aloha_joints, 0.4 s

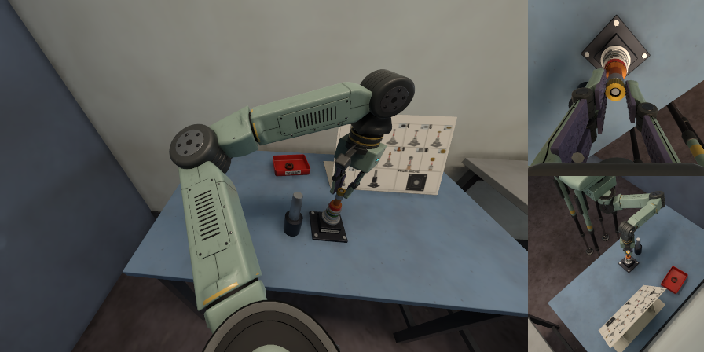R joints -33 106 66 111 66 105 140, 596 -178 985, 0 0 -100, -70 -72 0, 21. Torso joints 592. Base. Camera 240 7 1330, 75 7 -66, 9 -100 0
[-0.578, 1.848, 1.158, 1.935, 1.150, 1.839, 2.438, 0.18, 0.592, 0.000, 0.000, 0.000]

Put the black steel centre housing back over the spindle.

[-0.579, 1.850, 1.157, 1.934, 1.147, 1.839, 2.431, 0.29, 0.592, 0.000, 0.000, 0.000]
